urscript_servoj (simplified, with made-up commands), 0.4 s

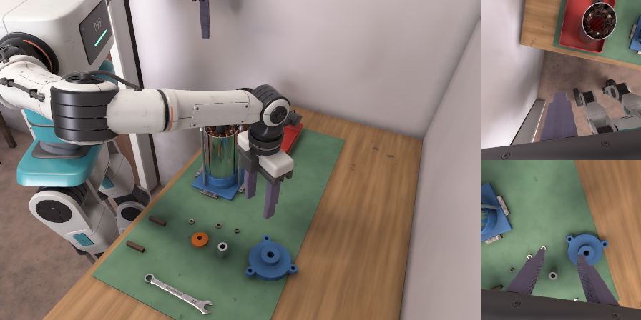R joints 107 45 -119 78 -74 77 -5, 540 -328 145, 0 0 -100, 55 -84 0, 60. L joints 128 59 -107 112 -67 98 45, 392 274 302, 0 0 -100, -12 -99 0, 0. Torso joints 385. Base. Camera 471 -867 737, 3 76 -65, 100 -2 2
right: servoj([1.8681, 0.7911, -2.0757, 1.3631, -1.2965, 1.3375, -0.0936])
right: rq_move(135)
left: servoj([2.2277, 1.0226, -1.8661, 1.9517, -1.1622, 1.7028, 0.7900])
left: rq_move(255)
set_torso([0.385])
set_base([0.000, 0.000, 0.0000])

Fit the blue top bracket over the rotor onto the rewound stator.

right: servoj([1.7074, 0.7798, -2.0692, 1.1187, -1.2970, 1.2534, -0.3088])
left: servoj([2.2281, 1.0225, -1.8661, 1.9511, -1.1617, 1.7037, 0.7895])
set_base([0.000, 0.000, 0.0003])
